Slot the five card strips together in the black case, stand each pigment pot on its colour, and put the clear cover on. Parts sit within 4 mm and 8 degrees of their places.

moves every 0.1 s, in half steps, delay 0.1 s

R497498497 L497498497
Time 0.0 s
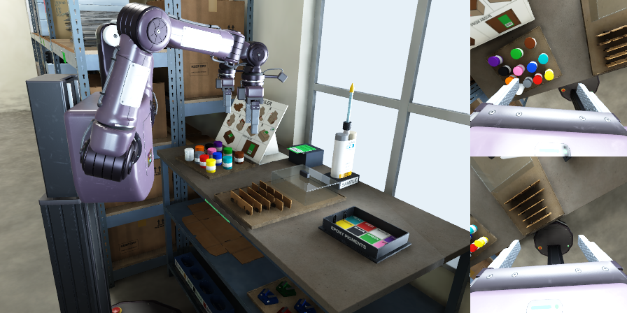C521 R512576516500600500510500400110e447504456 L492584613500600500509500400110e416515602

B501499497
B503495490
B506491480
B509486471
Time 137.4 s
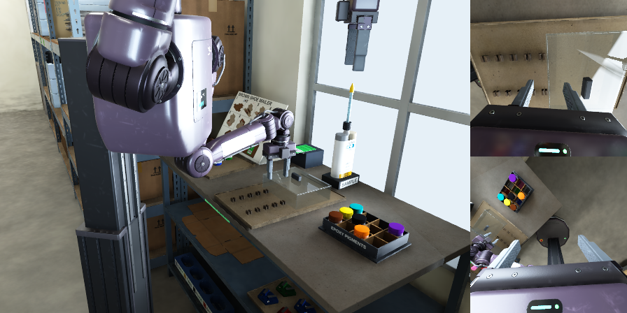C521 R558522438500600500483500401110e480450397 L537632552500600500592500540056e468595496

L439498584502476501500
L438498586502476501500
L438498586500474500500
L437498583500476500500
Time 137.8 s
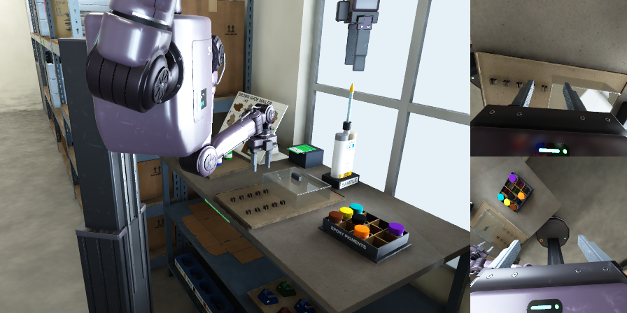C521 R558522438500600500483500401110e480450397 L524633572500600500582500557056e472596499

L437498583502476501500
L436498585502474501500
L436496585502474501500
L439496584503476500500
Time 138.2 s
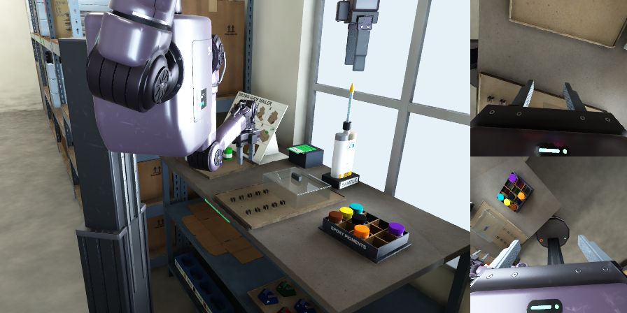C521 R558522438500600500483500401110e480450397 L510633591500600499569500572056e476596509

L439498584503476500500
L437498583500474500500
L436498585500474500500
L438498586502476501500
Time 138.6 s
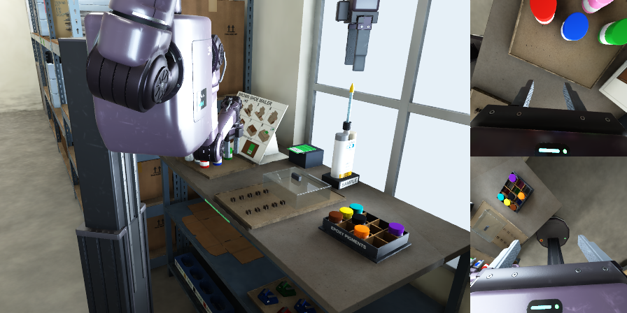C521 R558522438500600500483500401110e480450397 L496633610500600500554500584056e477593523

L439498582502478501500
L452502562503484500500
L467506543503490500500
L482504519
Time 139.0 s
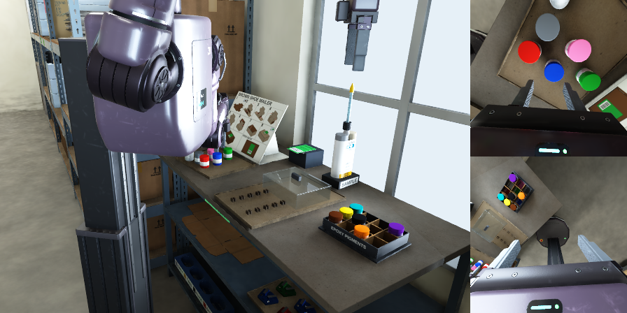C521 R558522438500600500483500401110e480450397 L483633627500600500539500592056e477587538

L493500505
hold
L500498497500500500500
L497502497
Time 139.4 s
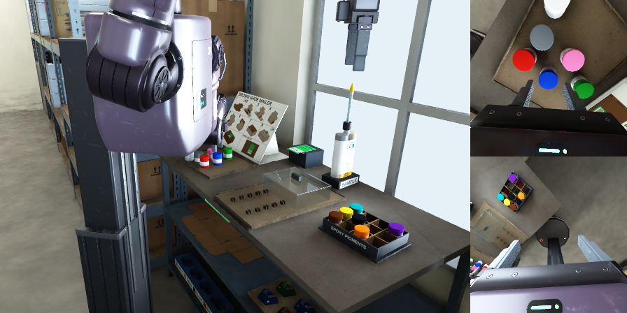C521 R558522438500600500483500401110e480450397 L481634630500600500537500593056e476586540

L497516497
L497528497500498500500
L500534497
L498530499500500500478
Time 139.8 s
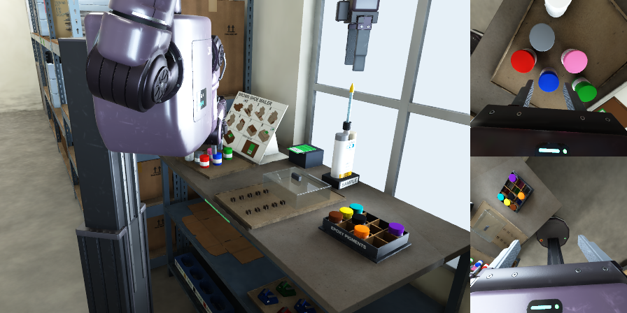C521 R558522438500600500483500401110e480450397 L481638630500600500537500593056e477586540

L497518497
hold
L498500499
L498498499
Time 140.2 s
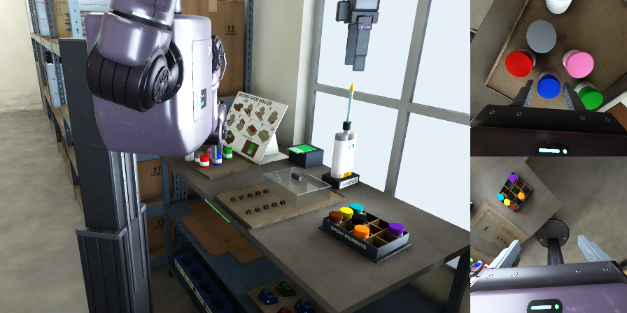C521 R558522438500600500483500401110e480450397 L481642630500600500537500593056e477586540

hold
hold
hold
L498498499500500500492
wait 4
L497496497
hold
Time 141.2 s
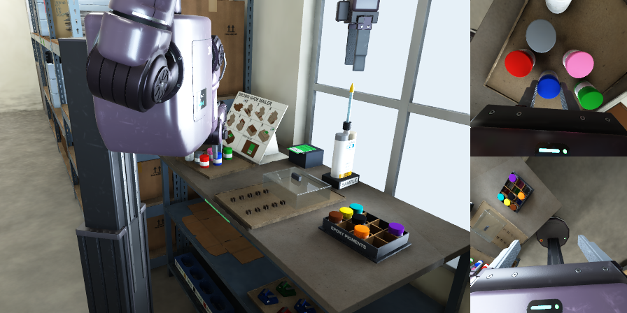C521 R558522438500600500483500401110e480450397 L481642630500600500537500593041e477586540

hold
hold
L500486497500502500490
L501470496500504500500
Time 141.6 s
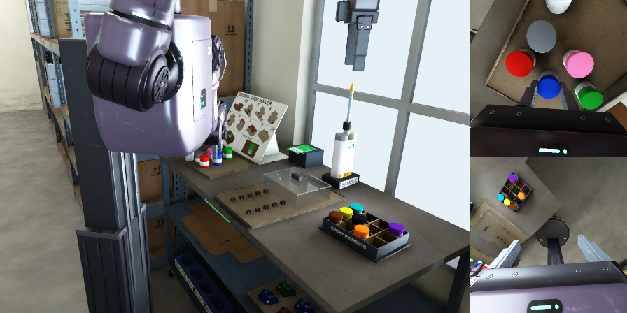C521 R558522438500600500483500401110e480450397 L481642630500600500537500593041e477586540

L507448485500510500500
L516430471500516500500
L532432448500520500500
L547448427500524500500e509522448
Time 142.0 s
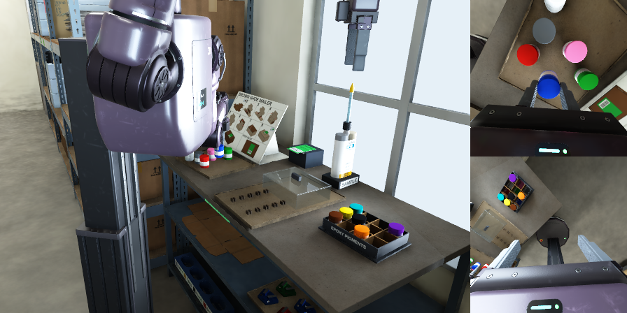C521 R558522438500600500483500401110e480450397 L484630626499600500545500589041e476587537

L557468415500524500500
L561482410498524499500
L562494411498524499500
L562498411498524499500
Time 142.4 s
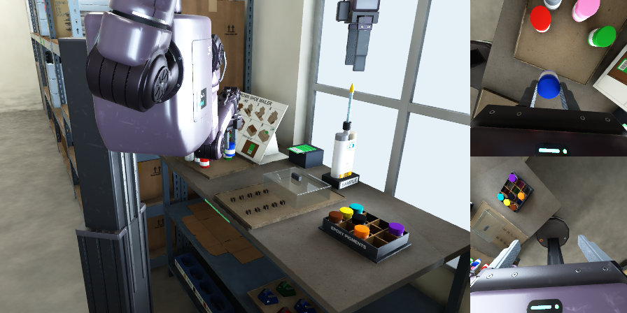C521 R558522438500600500483500401110e480450397 L497623607499600501561500579041e478593524

L562500408498524499500
L562500408500524500500
L561500410500524500500
L561498410498524499500
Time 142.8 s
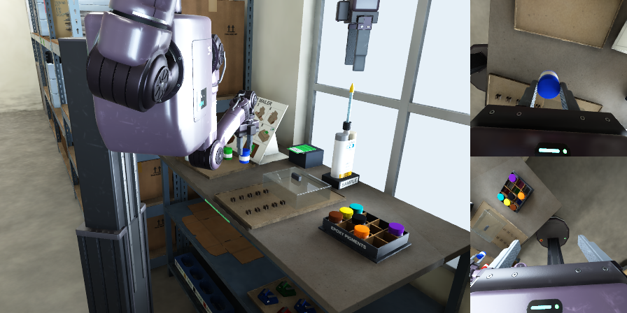C521 R558522438500600500483500401110e480450397 L512624587499600501575500566041e476595510

L561498410498524499500
L561500410498524499500
L561500410498524499500
L559500412500524500500
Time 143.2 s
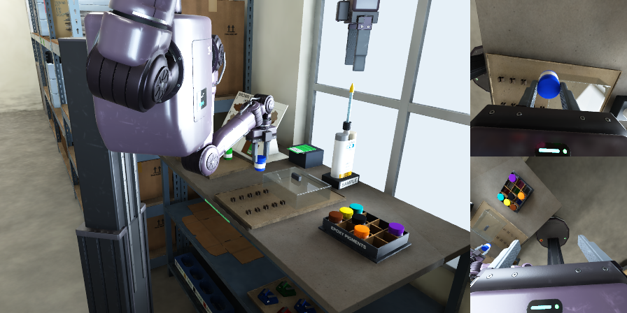C521 R558522438500600500483500401110e480450397 L526624567500600501586500551041e473596500

L559498412500524500500e494500485
L561498410498524499500
L561498410498524499500
L561500410500524500500
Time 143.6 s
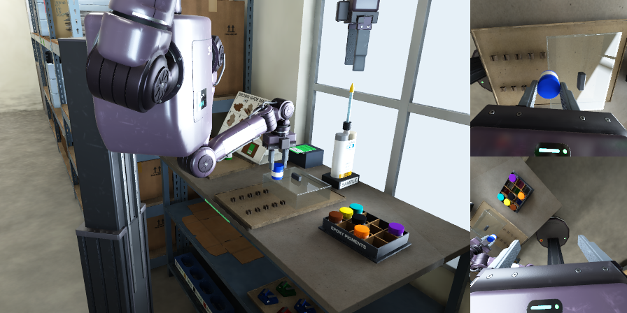C521 R558522438500600500483500401110e480450397 L540624547500600501594500534041e470595496

L561500410500524500500
L559498412498524499500
L562498411498524499500
L562498411500524500500
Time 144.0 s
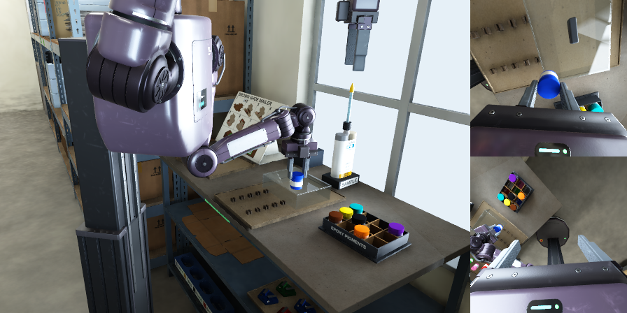C521 R558522438500600500483500401110e480450397 L555624528500600501599500516041e472596498

L561498410500524500500
L559498412498522499500
L561498410498524499500
L561498410498524499500
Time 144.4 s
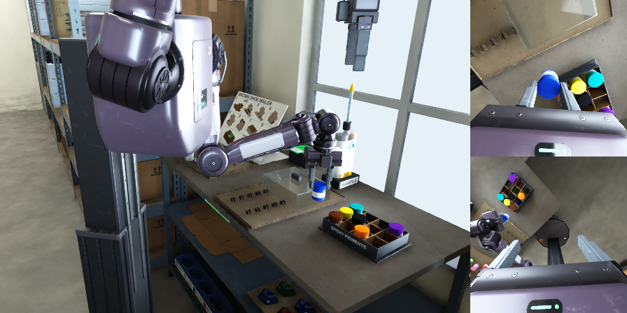C521 R558522438500600500483500401110e480450397 L569624508500600501600500498041e481595500

L561500410500524500500
L558504416500522500500
L546510434498514499500
L528516456
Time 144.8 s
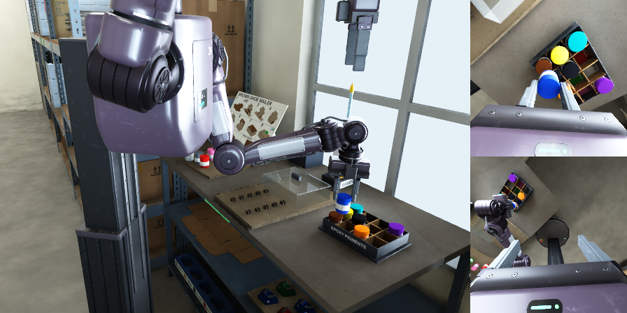C521 R558522438500600500483500401110e480450397 L583625489499600501598501480041e495593498

L511512478
hold
hold
hold
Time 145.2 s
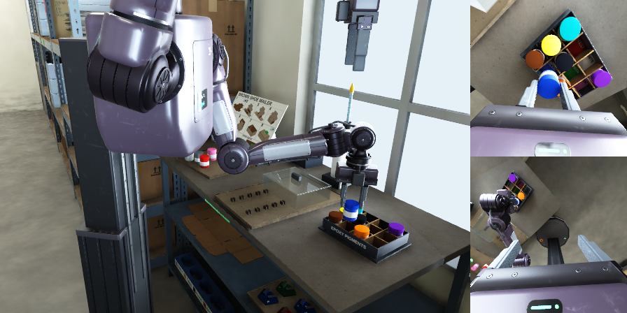C521 R558522438500600500483500401110e480450397 L585627485500600500598500480041e498592497

L497518500
L497538500501502498500
L496550499
L496554499
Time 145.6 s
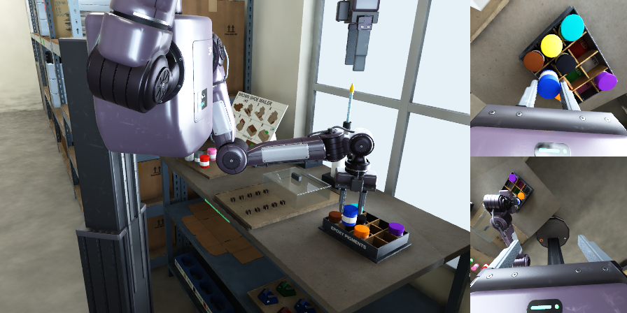C521 R558522438500600500483500401110e480450397 L585633485500600501598500479041e497592498

L497546500
L497530500
L498516499
L498508499500500500515
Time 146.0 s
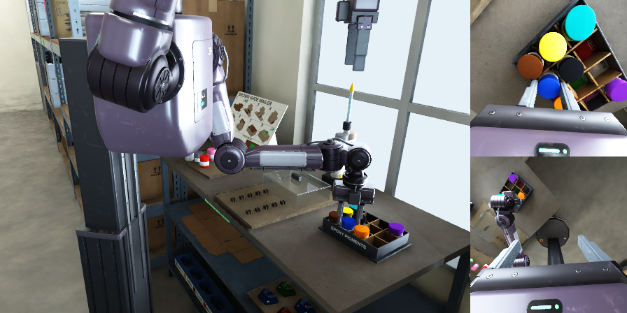C521 R558522438500600500483500401110e480450397 L585643485500600501598500479041e495593499

hold
hold
hold
hold
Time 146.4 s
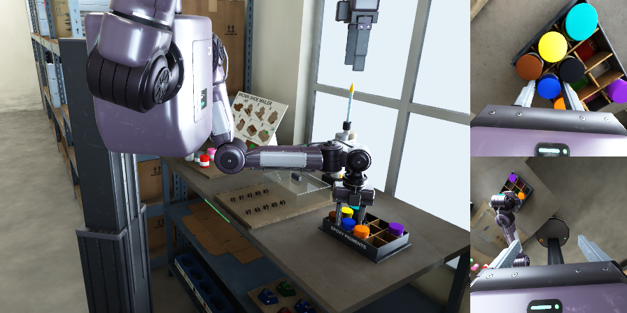C521 R558522438500600500483500401110e480450397 L585643485500600501598500479056e496593499

hold
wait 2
L498486499
L496472502500498500500
L488460511498492499500
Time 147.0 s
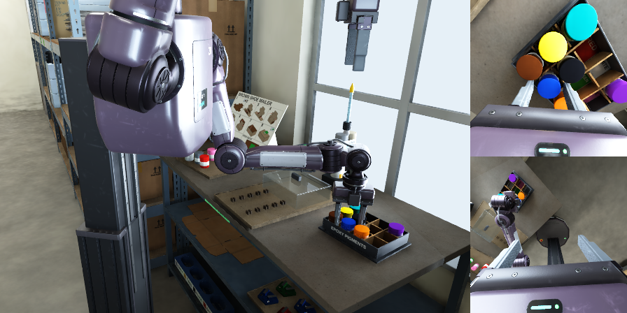C521 R558522438500600500483500401110e480450397 L585642485500600501598500479056e496593499

L475452524500486500500
L456460547500482500500e466508501
L437476570500478500500e445512504
L427490580500476500500e437510508
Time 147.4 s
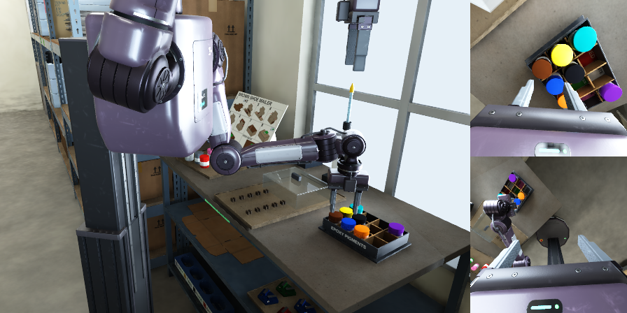C521 R558522438500600500483500401110e480450397 L580634491500600500599500488056e490594499

L427496580500476500500e438506506
L429498581502476501500e442504502
L429500581502476501500
L429500581500476500500
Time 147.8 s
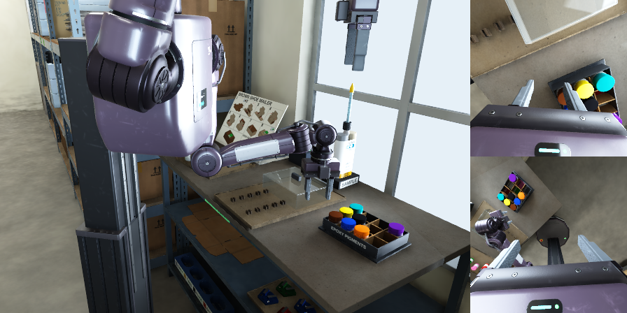C521 R558522438500600500483500401110e480450397 L564632510500600500600500507056e475596500

L429498581500476500500
L427498580502474501500
L427498580502476501500
L429500581500476500500
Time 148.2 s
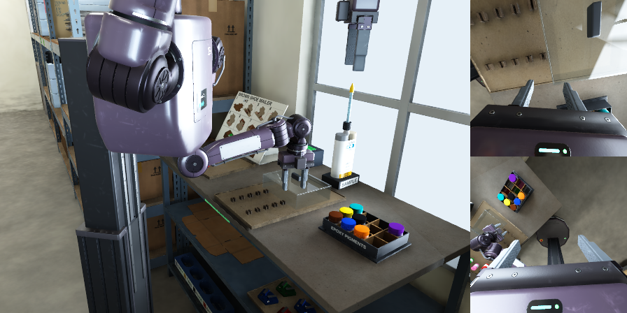C521 R558522438500600500483500401110e480450397 L548632528500600500596500526056e465595496

L429500581500476500500e480496496
L429498581502476501500e479498514
L429498581502476501500e486498514
L429498581500476500500e498500509
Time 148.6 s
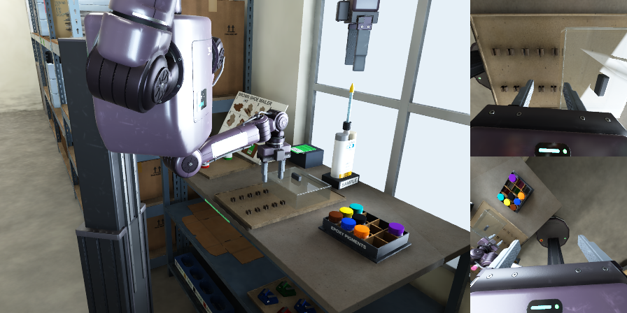C521 R558522438500600500483500401110e480450397 L532632546500600500590500544056e460594494

L430498582500476500500e511502506
L430498582502476501500e519506508
L429498581502476501500
L429498581502476501500
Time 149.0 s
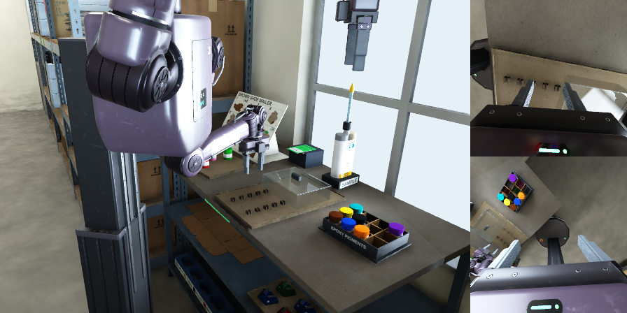C521 R558522438500600500483500401110e480450397 L516632565500600499580500560056e462594495

L429500581500476500500
L429500581500476500500
L429498581502476501500
L429496581502476501500
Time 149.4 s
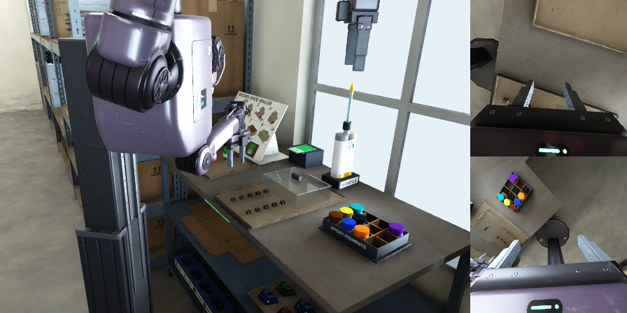C521 R558522438500600500483500401110e480450397 L500633583500600499567500574056e468596502

L429498581502476501500
L429498581502476501500
L429498581500476500500
L429498581501476498500
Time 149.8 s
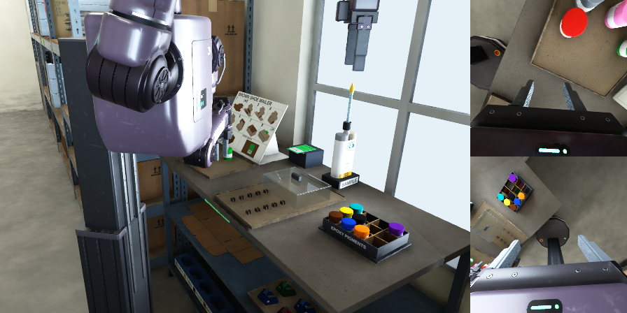C521 R558522438500600500483500401110e480450397 L484633602500600499552501585056e471595515

L431500578503476500500
L445504561502484501500
L460506542
L478504521502498501500
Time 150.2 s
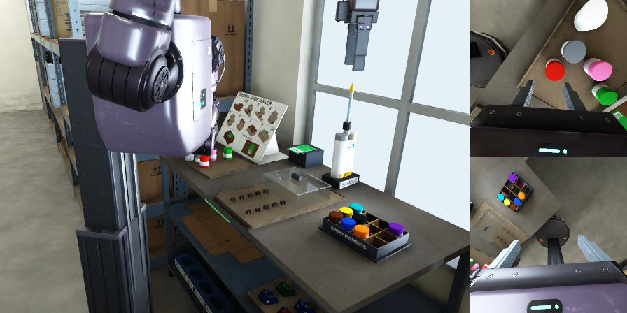C521 R558522438500600500483500401110e480450397 L470633618501600499538501593056e471591530

hold
hold
hold
L499516502
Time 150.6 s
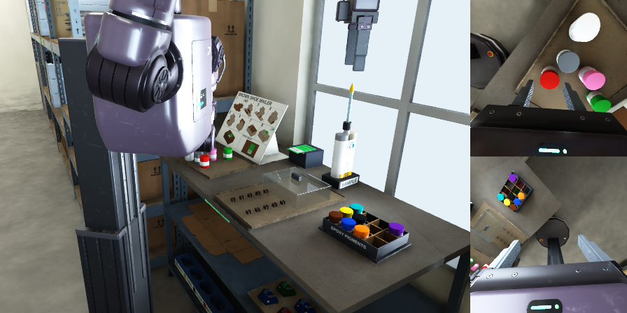C521 R558522438500600500483500401110e480450397 L467634621500600500537500593056e471590532

L500532503502500501500
L500534500
L498530499500500500478
L498518499
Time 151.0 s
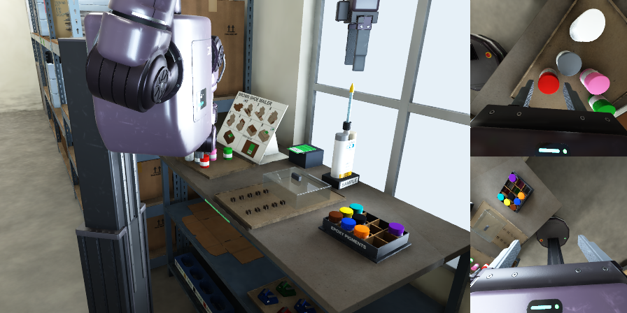C521 R558522438500600500483500401110e480450397 L467640622500600500537500593056e472590532

L498506499
hold
hold
hold
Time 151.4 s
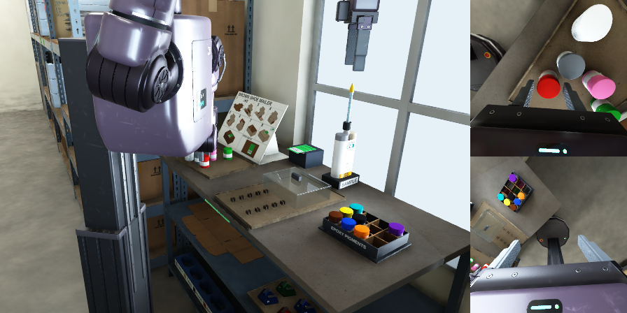C521 R558522438500600500483500401110e480450397 L467642622500600500537500593049e473590532

hold
hold
L498498499501500498492
hold
hold
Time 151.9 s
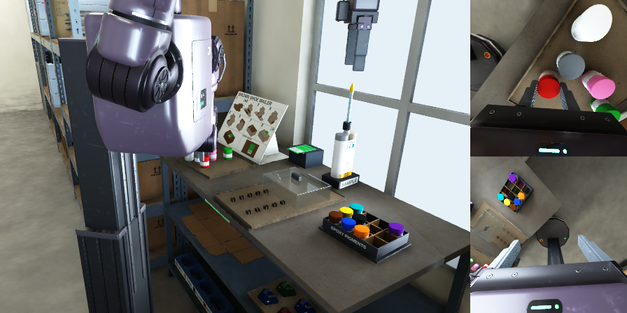C521 R558522438500600500483500401110e480450397 L467642622500600500537500593041e473590532

L497488497500502500490
L499472494500504500500
L507450488500510500500
L517432475500516500500
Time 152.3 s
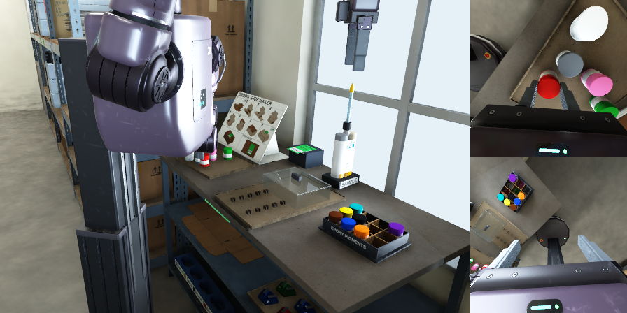C521 R558522438500600500483500401110e480450397 L467639622500600501538500592041e472590532

L535434454500518500500
L550446435500520500500
L560464423500522500500
L564482418497524500500
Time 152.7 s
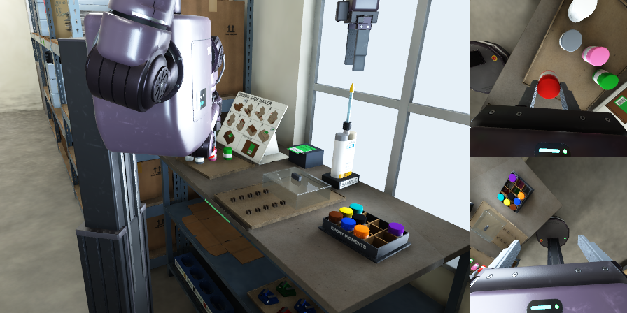C521 R558522438500600500483500401110e480450397 L475626612500600501550499586041e470592525

L567492418497524500500
L567498418498522499500
L567500418498522499500
L570500418498522499500e496502448
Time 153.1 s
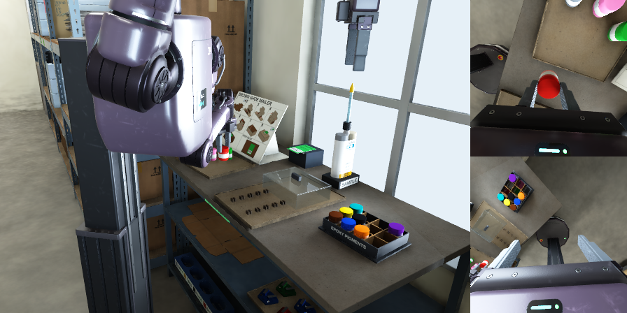C521 R558522438500600500483500401110e480450397 L491624595499600501565500576041e468595511

L571500419500522500500e494500454
L572500422500524500500e489500466
L570500423498524499500e486498476
L573498423498522499500e488498483
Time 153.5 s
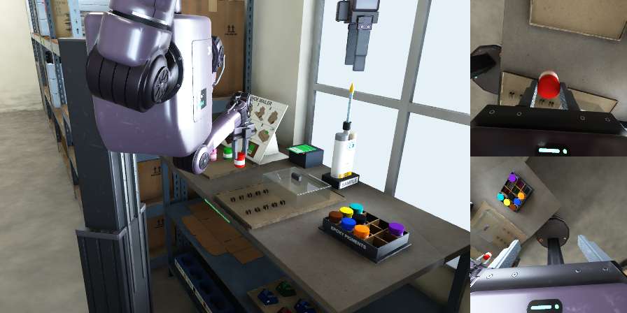C521 R558522438500600500483500401110e480450397 L507624577499600501577500563041e465595501

L573498423498522499500e491498492
L574498426498522499500e496500502
L575498427500522500500e504502508
L578498427500522500500e510502513
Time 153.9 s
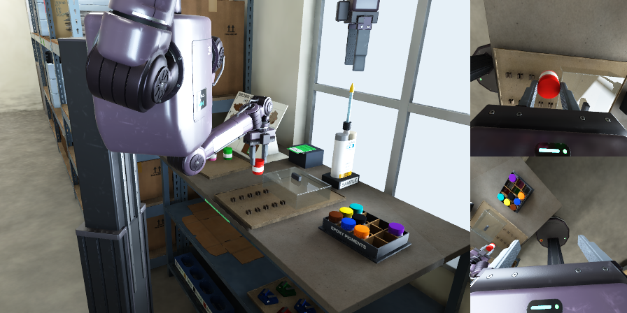C521 R558522438500600500483500401110e480450397 L524624560499600500587500549041e463595499

L578500430498522499500e519502518
L580500431498522499500e529504518
L580498431498524499500
L580498431498524499500
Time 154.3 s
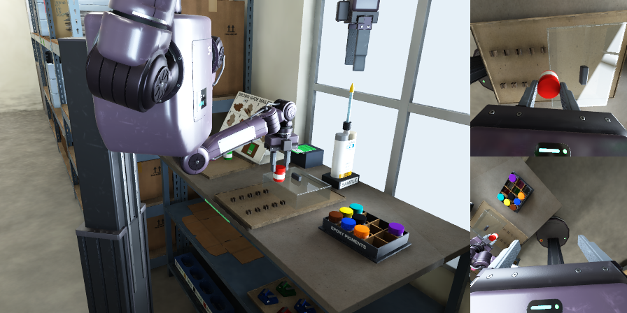C521 R558522438500600500483500401110e480450397 L542624544499600500594501533041e466595503

L581498432501522498500
L583498433501522498500
L582498435498522499500
L583496436498522499500
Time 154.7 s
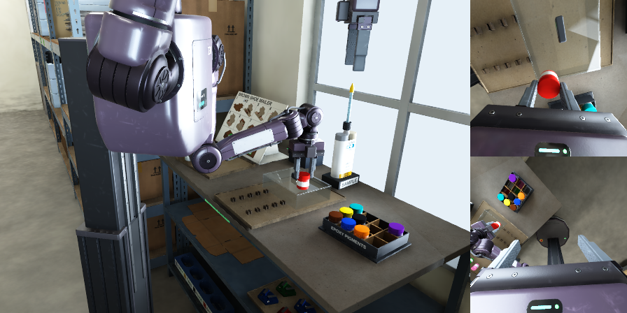C521 R558522438500600500483500401110e480450397 L561624529499600501599501516041e477595507

L583496436498522499500
L585496437498522499500
L585498437501522498500
L585498440501522498500
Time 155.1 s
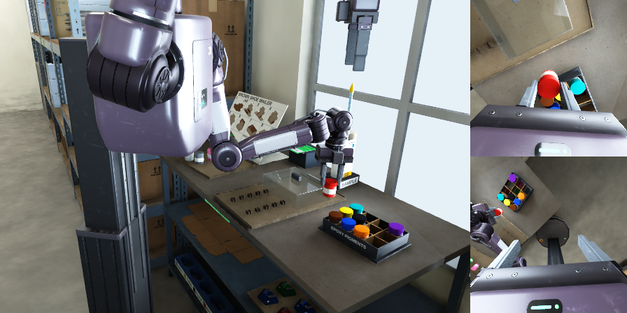C521 R558522438500600500483500401110e480450397 L580624515499600500600501498041e494593506

L585500440498522499500
L581504442498522499500
L561512454500514497500
L538516469
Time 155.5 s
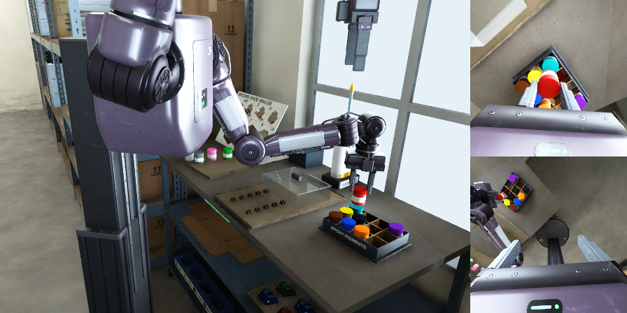C521 R558522438500600500483500401110e480450397 L600625502499600501598501481041e511586503

L517510485
hold
L498498499
L497498497
